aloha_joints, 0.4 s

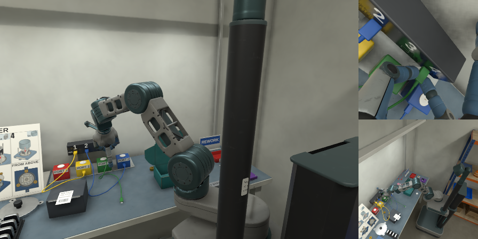R joints -39 7 35 85 27 30 104, 730 281 112, 58 -10 -81, -7 -99 8, 8, tips 0 -11 157, 114 0 146, 0 16 158, -97 0 156. Torso joints 570. Base. Camera -309 400 543, 86 -44 -27, -45 -89 0
[-0.680, 0.126, 0.602, 1.475, 0.466, 0.521, 1.824, 0.05, 0.000, -0.011, 0.157, 0.114, 0.000, 0.146, 0.000, 0.016, 0.158, -0.097, 0.000, 0.156, 0.570, 0.000, 0.000, 0.000]

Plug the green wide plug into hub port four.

[-0.641, 0.159, 0.530, 1.572, 0.301, 0.446, 1.928, 0.00, 0.000, 0.023, 0.133, 0.114, 0.000, 0.146, 0.000, -0.035, 0.110, -0.097, 0.000, 0.156, 0.570, 0.000, 0.000, 0.000]
